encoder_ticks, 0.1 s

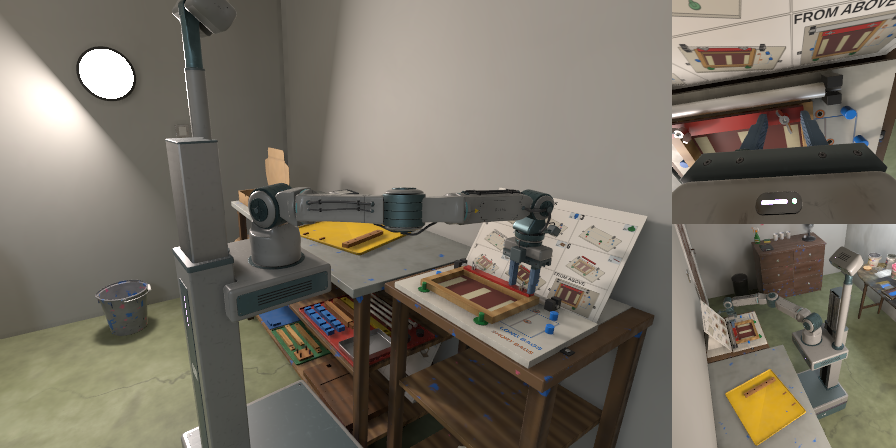R joints 68 84 82 53 -80 87 -8, 560 -471 64, 1 0 -100, -14 -99 0, 47. Torso joints 514. Base. Camera -377 -947 522, 54 79 -29, 82 -57 -1
2827,3005,2981,2650,1135,3038,1955,47,514,0,0,2048

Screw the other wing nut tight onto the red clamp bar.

2824,2999,2968,2647,1148,3030,2220,7,514,0,0,2048
